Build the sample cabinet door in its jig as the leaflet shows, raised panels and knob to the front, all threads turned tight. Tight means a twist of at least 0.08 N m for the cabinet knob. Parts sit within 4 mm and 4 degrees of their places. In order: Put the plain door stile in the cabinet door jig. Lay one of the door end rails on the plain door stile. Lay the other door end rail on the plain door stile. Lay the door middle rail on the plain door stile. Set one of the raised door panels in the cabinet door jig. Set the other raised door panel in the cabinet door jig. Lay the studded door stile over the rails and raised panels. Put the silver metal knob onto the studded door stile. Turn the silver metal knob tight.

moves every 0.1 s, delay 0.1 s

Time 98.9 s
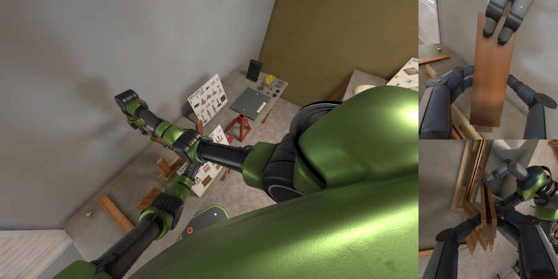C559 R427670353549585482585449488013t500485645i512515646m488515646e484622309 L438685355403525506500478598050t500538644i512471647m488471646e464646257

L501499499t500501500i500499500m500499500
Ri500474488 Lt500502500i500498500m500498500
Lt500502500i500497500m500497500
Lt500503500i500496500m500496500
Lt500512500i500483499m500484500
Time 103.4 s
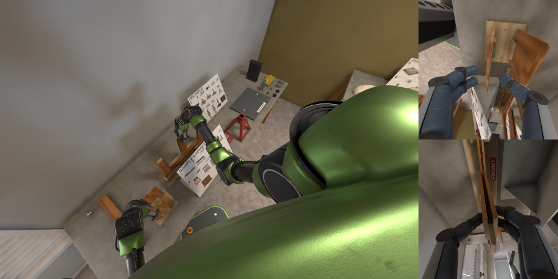C559 R457697364483594469581495442012t500486644i512515646m488515646e525652297 L429704265518597513422507562035t500527646i512474647m488474646e466646167

hold
R502500498t500528485i500473486m500473486
R502503498
R503505497
R503507497
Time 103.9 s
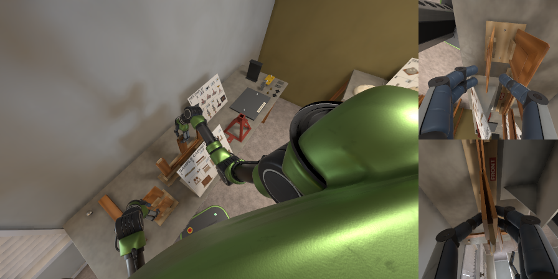C559 R457698364484594469581495442012t500486644i512515646m488515646e525652297 L429704265518597513422507562035t500527646i512474647m488474646e466646167

R503506497
R502505498
R501505498
R501506499
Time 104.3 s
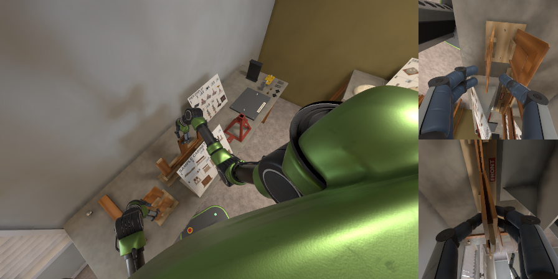C559 R458700363483594469581495441012t500486644i512515646m488515646e526652296 L429704265518597513422507562035t500527646i512474647m488474646e466646167

R501509499
R501511499
R500512499
R498510501499500499500
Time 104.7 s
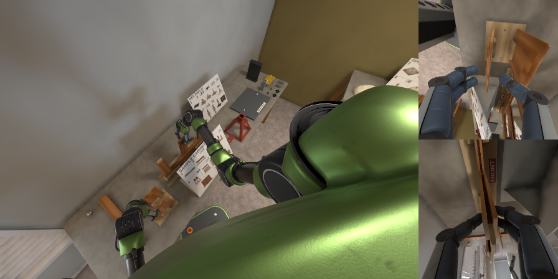C559 R458703363483594469581495442012t500486644i512515646m488515646e526652296 L429704265518597513422507562035t500527646i512474647m488474646e466646167

R496508502498499497500
R495506503
R496505502499499497500
hold
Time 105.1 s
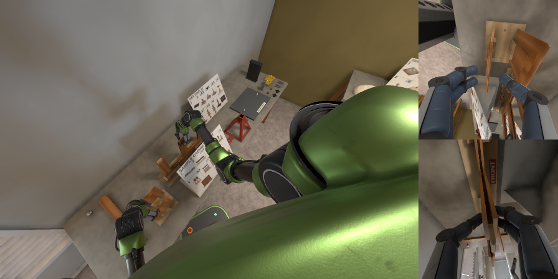C559 R457706364486594467581492442012t500486644i512515646m488515646e524651298 L429704265518597513422507562035t500527646i512474647m488474646e466646167

hold
hold
Rt500521490i500479491m500479491 L502508500
R501500499t500508497i500493497m500493497 L503516502
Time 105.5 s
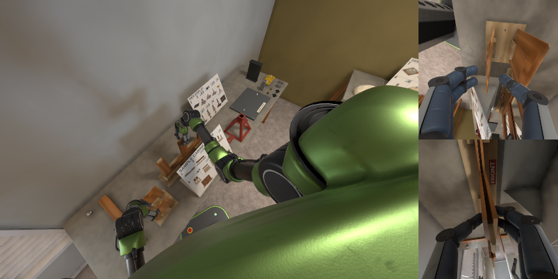C559 R456707364487594467581491443012t500486644i512515646m488515646e523651299 L429704265518597513422507562035t500527646i512474647m488474646e466646167

R501494499t500499500i500501500m500501500 L504523503
R501486499t500498500i500502500m500502500 L505526503
R500475499t500497500i500503500m500503500 L506527502
R501468499t500497500i500504500m500503500 L506526501t500495500i500505500m500504500
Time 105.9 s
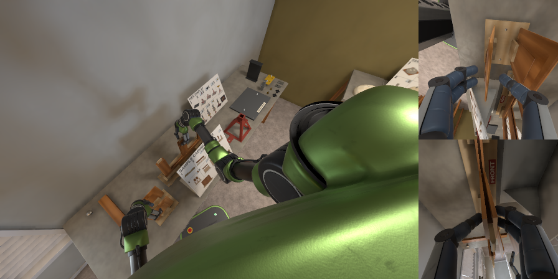C559 R456703364487594467581491443018t500483645i512518646m488518646e524651298 L431713266518598512422507562035t500527646i512474647m488474646e463647167

R501465498t500491500i500508500m500508500 L505523501m500505500
R501466498t500492501 L504519501t500495500i500506500
R500471499t500493501 L503513501t500495500i500506500m500505500
R500478500 L502506501t500495500i500506500m500505500
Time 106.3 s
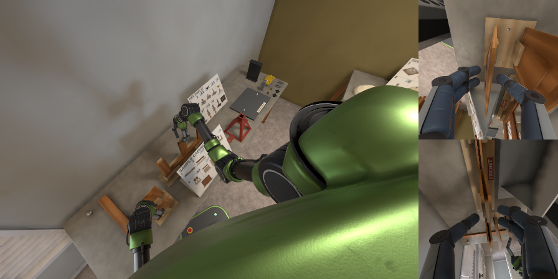C559 R456693364487594468581491443032t500475645i512525646m488524646e523651299 L432720267519597512422507562026t500522646i512479647m488479646e461647168

R500487500 Lt500495500i500506500m500505500
R501493499 Lt500495500i500506500m500505500
Lt500495500i500506500m500505500
Lt500495500i500506500m500505500
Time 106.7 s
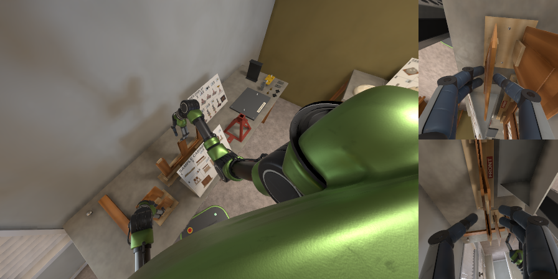C559 R456688364487594467581491443035t500473646i512526646m488526646e523650300 L432721267518597513422507562012t500515646i512487647m488485647e461647168

R501500499 Lt500495500i500506500m500505500
Lt500500499i500501499m500505500
Lt500498499i500503499m500501500
Lt500486494i500512495m500509496
Lt500473486i500521490m500517491
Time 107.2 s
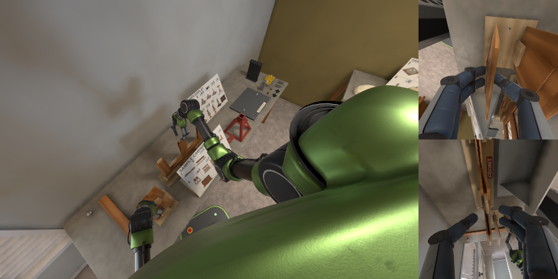C559 R456688364487594467581491443035t500473646i512526646m488526646e523650300 L432721267518597513422507562009t500515646i512489647m488489647e461647168

R501499500 L500498499t500466479i500528485m500525486
R505496505499502501500 L500490499
R511493513499504502500 L501480499
R519492523499507503500 L501469500500499500500t500469481
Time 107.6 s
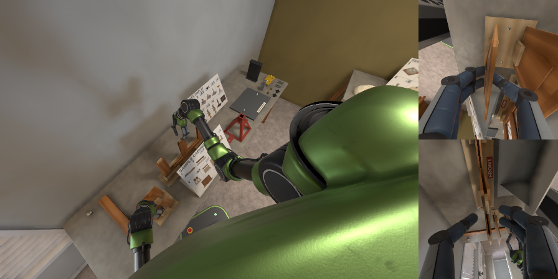C559 R457688365487593467581491442035t500473646i512526646m488526646e523650300 L432719267519597513421507562005t500511645i512490647m488489646e461647168

R526492531500509503500 L500462502500499499500i500528485
R534494539501511503500 L499458509499497495500
R541495544502513502500 L497457518498495491500
R548495547502514500500 L494456531498493485500
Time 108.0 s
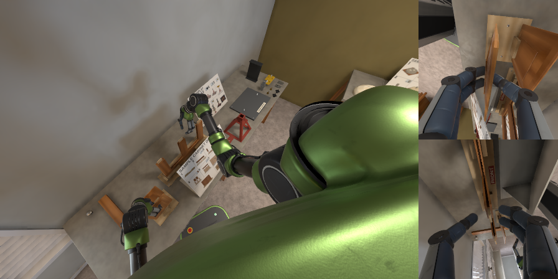C559 R466685377480593469574494433035t500473646i512526646m488526646e525649304 L432707269521597512420510560005t500511645i512490647m488489646e462647168

R552493548503514499500 L493455543498491482500
R553491546504513499500 L495457554498491482500
R551492542504512500500 L500462561497491485500
R545493535504511500500 L509474566496489492500
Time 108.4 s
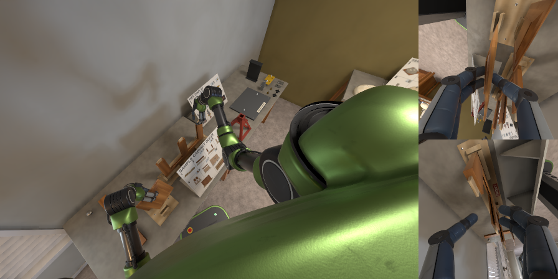C559 R483683393475594475562496422035t500473646i512526646m488526646e530647310 L430692284539591513418527551005t500511645i512490647m488489646e458655187

R538494528503509500500 L518486569494486498500
R530496520502507499500 L527496570493479504500
R522496514502505499500 L531501569493473507500
R513497508 L529500568494466511500
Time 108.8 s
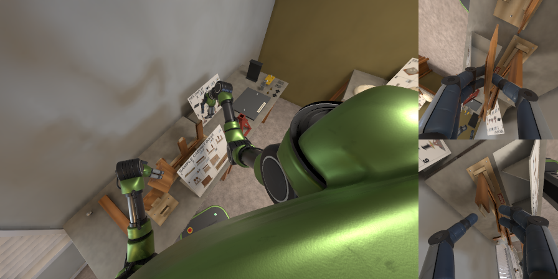C559 R496682403473594481554498416035t500473646i512526646m488526646e535645314 L437687308538591514411532532005t500511645i512490647m488489646e448659211

L523495567495463513500
L514484566497463514500
L505474565499467514500
L498464564501475513500
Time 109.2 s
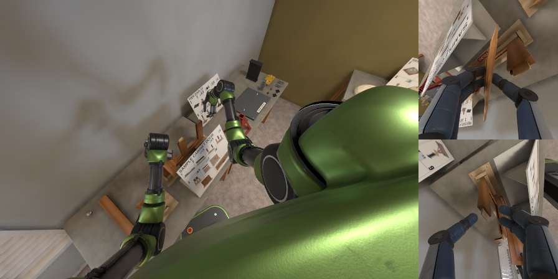C559 R498681404473595482552499415035t500473646i512526646m488526646e536644315 L443684334513597521402516485005t500511645i512490647m488489646e449654243

L493457562501486511500
L492453561501500509500
L494451560501513507500
L501453558501525506500
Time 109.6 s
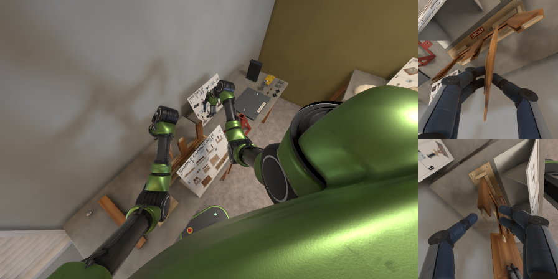C559 R498681404473595482552499415035t500473646i512526646m488526646e536644314 L441671353501598522403506476005t500511645i512490647m488489646e451645261

L508456554501534506500
L521462548501540505500
L533467540500542503500
L545474531500540500500
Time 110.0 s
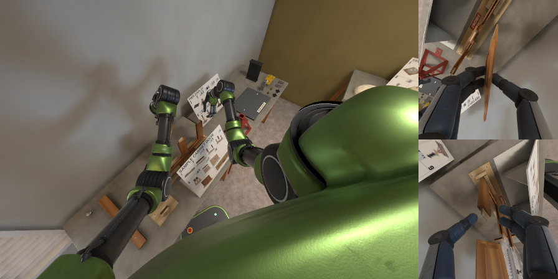C559 R498681404473595482552499415035t500473646i512526646m488526646e536645314 L445657372503598521401500515005t500511645i512490647m488489646e453634275

L551479521499536497500
L551486512498529495500
L545491505497522495500
L534497501498514495500
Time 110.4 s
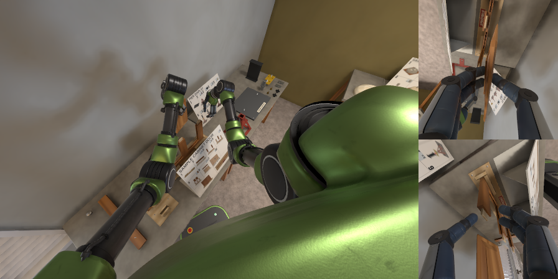C559 R498681404473595482552499415035t500473646i512526646m488526646e536645314 L462650380513598516415503553005t500511645i512490647m488489646e457627281

L522501498499509496500
L511502498t500470482m500525486
hold
hold
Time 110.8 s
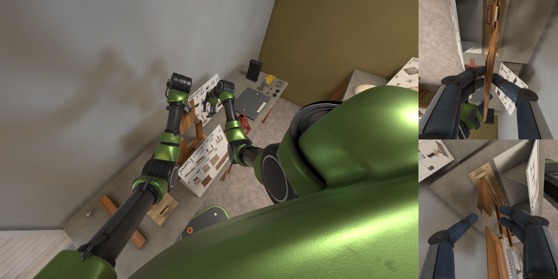C559 R498681404473595482552499415035t500473646i512526646m488526646e536645314 L470651381519598512422507562005t500511645i512490647m488489646e460625282

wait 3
L499499497
hold
R499499497
hold
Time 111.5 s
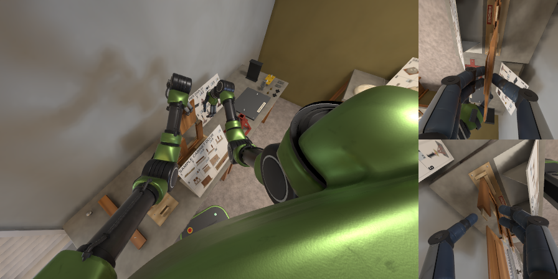C559 R498681404473595482552499415035t500473646i512526646m488526646e536645314 L470651380519597512422507562005t500511645i512490647m488489646e460626282

hold
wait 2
L500502497
L500505497
L501508496500500501500
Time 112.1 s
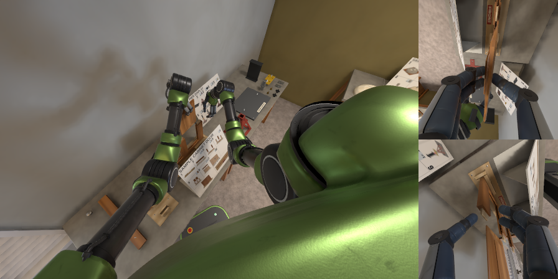C559 R498682404473595482552499415035t500473646i512526646m488526646e536645314 L470651380519597512422507562005t500511645i512490647m488489646e460626282

L502509496499499501500
L502509496
L502509496
L501510497
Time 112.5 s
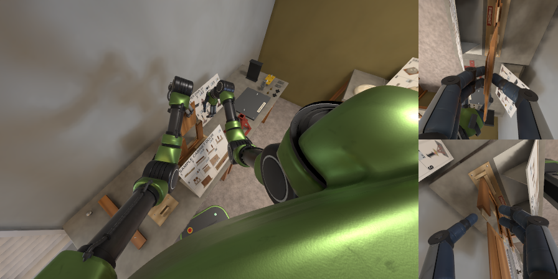C559 R498681404473595482552499415035t500473646i512526646m488526646e536645314 L471655380518598511421507561005t500511645i512490647m488489646e460627281

L500511497
L499510498
L499509498
L499508498
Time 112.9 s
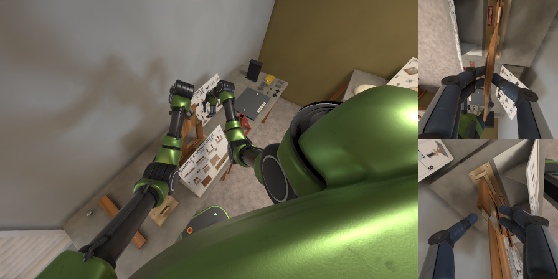C559 R498681404473595482552499415035t500473646i512526646m488526646e536645314 L471658379518598511421507561005t500511645i512490647m488489646e460628280

L500508498i500528484m500526485
L500506499
hold
L499500498
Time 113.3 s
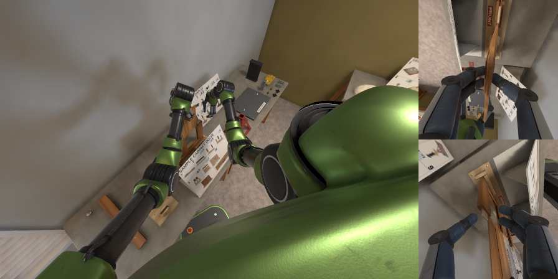C559 R498681404473595482552499415035t500473646i512526646m488526646e536645314 L471662379518598511421507561005t500512645i512490647m488490646e460629280

hold
hold
L499505498
L498512499
L497523499499500499500
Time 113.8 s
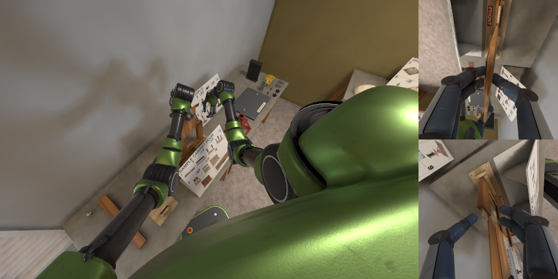C559 R498681404473595482552499415035t500473646i512526646m488526646e536645314 L471663379518598511421507561005t500512645i512490647m488490646e460629279

L497531500
L497539500499500498500
L498545500
L498548499
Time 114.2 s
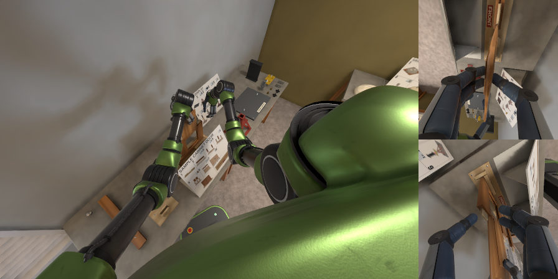C559 R498681404473595482552499415035t500473646i512526646m488526646e536645314 L470672380519598510421509561005t500512645i512490647m488490646e459630279

L499548498t500471483
L499546498
L500543498
L500538498
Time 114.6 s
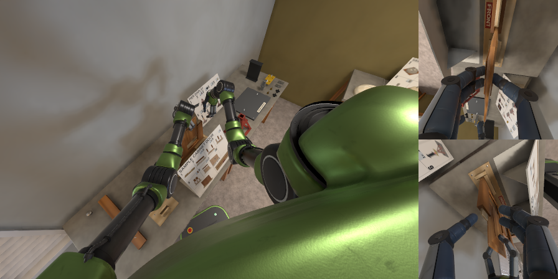C559 R498681404473595482552499415035t500473646i512526646m488526646e536645314 L470689380520598510421510561005t500512645i512490647m488490646e459630278

L500532498
L499525499
L499519498
L499515498
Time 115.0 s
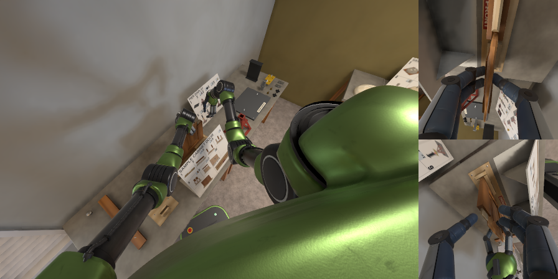C559 R498682404473595482552499415035t500473646i512526646m488526646e536645314 L470703380520598510421510561005t500512645i512490647m488490646e459628280

L500511498
L500509498
L500507498
L499505497
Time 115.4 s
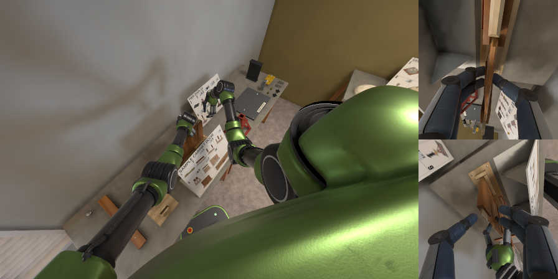C559 R498681404473595482552499415035t500473646i512526646m488526646e536645314 L470707380520598510421510561005t500512645i512490647m488490646e459627281

hold
hold
hold
Lt500484493i500515493m500514493
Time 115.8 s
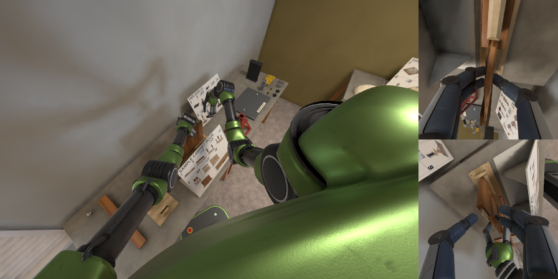C559 R498681404473595482552499415035t500473646i512526646m488526646e536645314 L470708381520598510421509561005t500512645i512490647m488490646e459626282

Lt500501500i500501500m500501500
Lt500502500i500499500m500499500
Lt500503500i500498500m500498500
Lt500503500i500496500m500496500
Lt500507500i500490500m500492500
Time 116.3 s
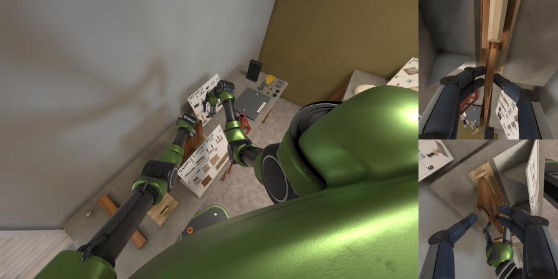C559 R498681404473595482552499415035t500473646i512526646m488526646e536645314 L470709380520598510421510561011t500515645i512487647m488487646e459626282

Lt500512500i500486499m500487500
L500498498t500510500
Li500493499
Li500498500
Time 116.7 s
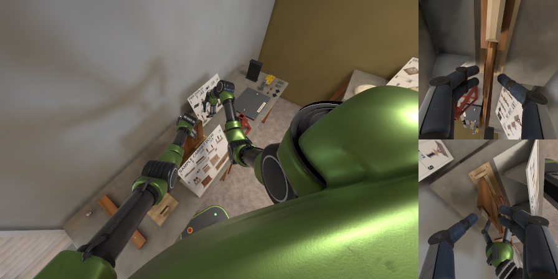C559 R498681404473595482552499415035t500473646i512526646m488526646e536645314 L470709380520598510421510561033t500526645i512475646m488476646e459626282

L499494498
L499487498
L499476497
L498467496499500500500
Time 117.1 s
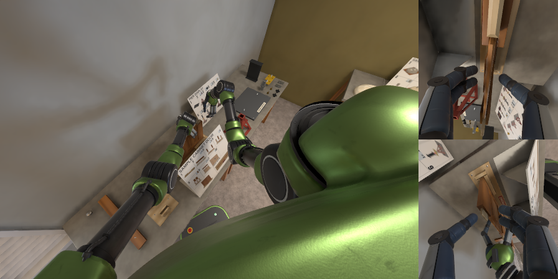C559 R498682404473595482552499415035t500473646i512526646m488526646e536645314 L470706380519598510421509561036t500527645i512474646m488474646e459627281

L493459492498500500500
L486456485495500500500
L476458474494500500500
L465463462493501500500
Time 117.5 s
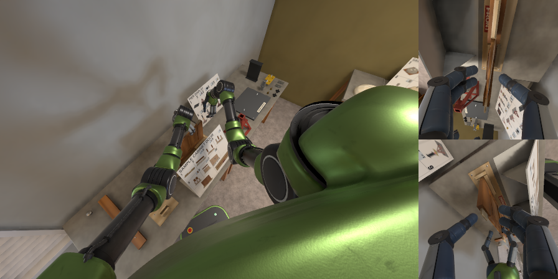C559 R498681404473595482552499415035t500473646i512526646m488526646e536645314 L466691376519598506421512560036t500527645i512474646m488474646e457633276

L456472451495502500500
L450481444498502500500
L448490439502502501500
L447495437505502501500
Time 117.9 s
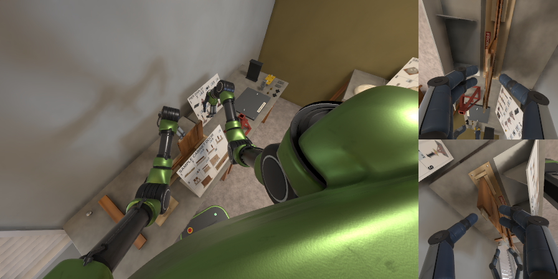C559 R498681404473595482552499415035t500473646i512526646m488526646e536645314 L450683359519598504422513561036t500527645i512474646m488474646e450645261

L448498435506502501500
L451499434506502501500
R500499499 L454501432504501500500
L459505430503501500500
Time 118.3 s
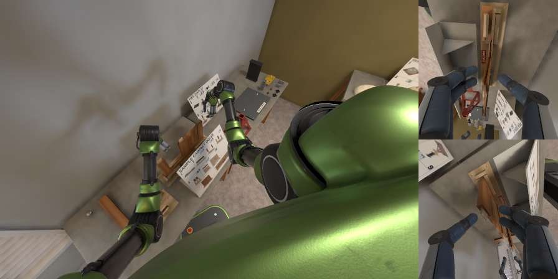C559 R498681404473595482552499415035t500473646i512526646m488526646e536645315 L433683337518598510423508564036t500527645i512474646m488474646e445655239

L463510429
L469516427502500499500
L474520427
L478524426502499500500
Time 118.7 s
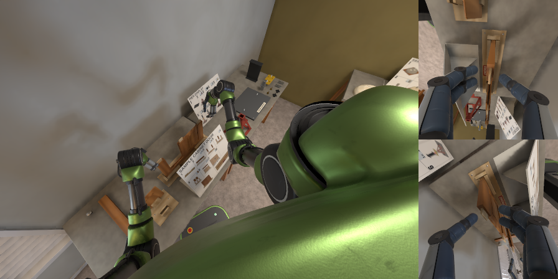C559 R498681404473595482552499415035t500473646i512526646m488526646e536645315 L423686316519597513424507564036t500527645i512474646m488474646e445659221

L480526429502498501500
R500499499 L482528433
L484527441500498501500
L486525450498498501500
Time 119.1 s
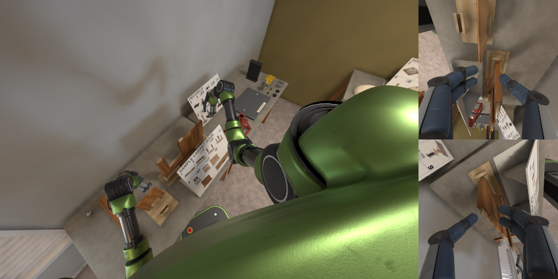C559 R498681404473595482552499415035t500473646i512526646m488526646e536644315 L415697290519597515422505563036t500527645i512474646m488474646e456657194

L489521461
L491517471498499501500
L495511480498499500500
L497506489
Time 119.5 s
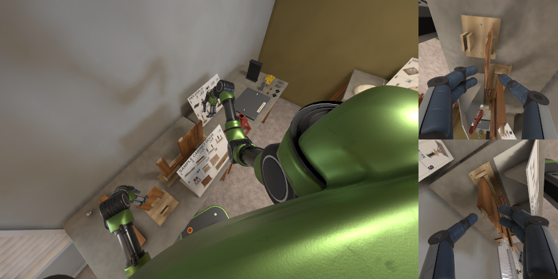C559 R498681404473595482552499415035t500473646i512526646m488526646e536644315 L412703280518597514421506561036t500527645i512474646m488474646e462655189

hold
hold
hold
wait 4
L500500500
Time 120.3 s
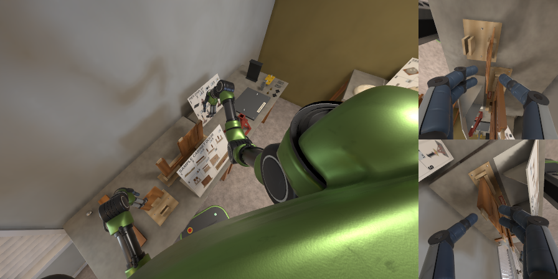C559 R498681404473595482552499415035t500473646i512526646m488526646e536644315 L411704278518598513421507561036t500527645i512474646m488474646e463655188

hold
hold
hold
L502507499
L503515500
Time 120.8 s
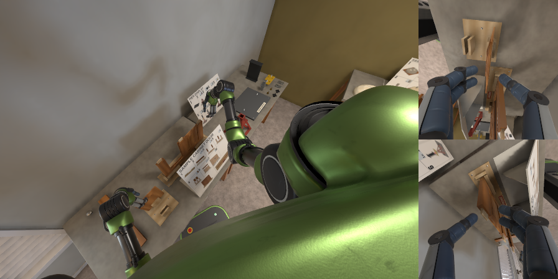C559 R498681404473595482552499415035t500473646i512526646m488526646e536644315 L411704278518598513421507561036t500527645i512474646m488474646e463655188

L505523501
L505525502500501500500
L505526503
L505526503t500497500i500504500m500504500
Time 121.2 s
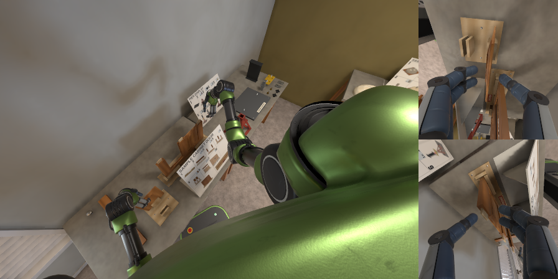C559 R498681404473595482552499415035t500473646i512526646m488526646e536644315 L413712279518598512421507561036t500527645i512474646m488474646e462655188

L504523502t500496500
L504519501t500496500i500504500m500504500
L502512500t500496500i500504500m500504500
L501506500t500496500i500504500m500504500
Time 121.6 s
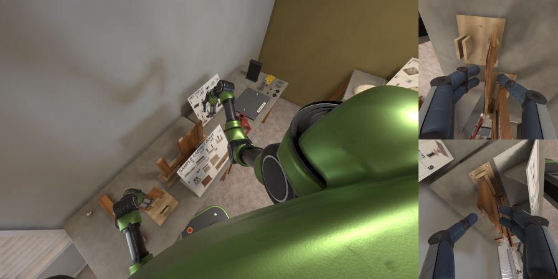C559 R498681404473595482552499415035t500473646i512526646m488526646e536644315 L414719280518598512421507562028t500523645i512478646m488478646e461655188

Lt500496500i500504500m500504500
Lt500496500i500504500m500504500
Lt500496500i500504500m500504500
Lt500496500i500504500m500504500
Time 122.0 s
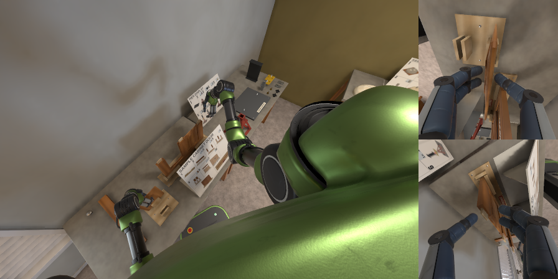C559 R498681404473595482552499415035t500473646i512526646m488526646e536644315 L414720280518598512421507562018t500518645i512483646m488483646e461655188

Lt500496500i500504500m500504500
Lt500496500i500504500m500504500
Lt500496500i500504500m500504500
Lt500496500i500505500m500504500
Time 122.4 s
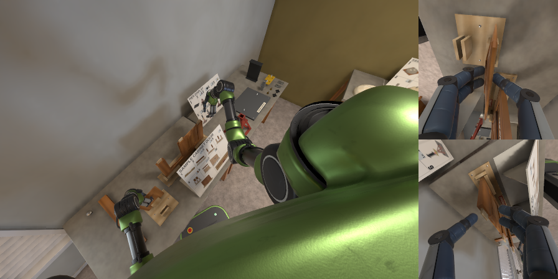C559 R498681404473595482552499415035t500473646i512526646m488526646e536644315 L414720280518598512421507562010t500514645i512487647m488487646e461655188

Lt500501500i500499500m500502500
L500498499t500489495i500509496m500509496
L500491499t500477487i500518491m500518491
L500481499t500468480i500525487m500524487
L500470499t500470481
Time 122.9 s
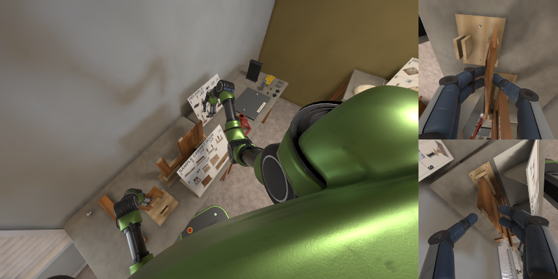C559 R498681404473595482552499415035t500473646i512526646m488526646e536644315 L414718280518598512421507562005t500511644i512489646m488489646e461655188

L499463501t500471482
L496460507500500501500
L492459515500500502500t500472483
L485460529500500503500
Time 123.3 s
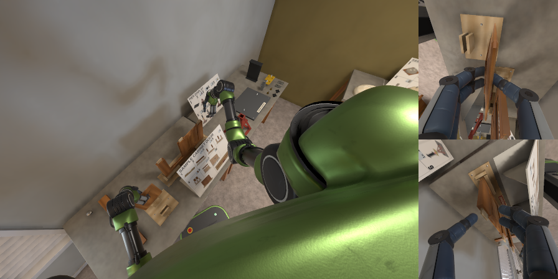C559 R498681404473595482552499415035t500473646i512526646m488526646e536644315 L413705282517598512421506561005t500511644i512489646m488489646e460656190

L480460541500499504500
L479460551501499504500
L481459557501499504500
L490457560501499504500
